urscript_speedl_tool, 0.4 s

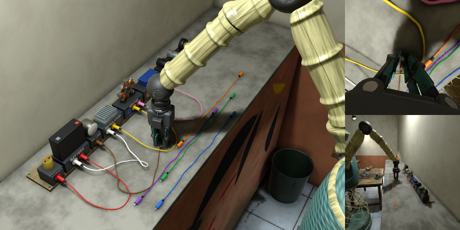R -35 1008 984, 0 100 0, 96 0 -29, 21. Base. Camera 2053, 0 67 74, 100 0 0

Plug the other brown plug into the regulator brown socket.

speedl(in_tool([-0.001, 0.000, 0.010, 0.00, 0.00, 0.01]), a=5)
rq_move(208)
set_base([0.000, 0.000, 0.000])
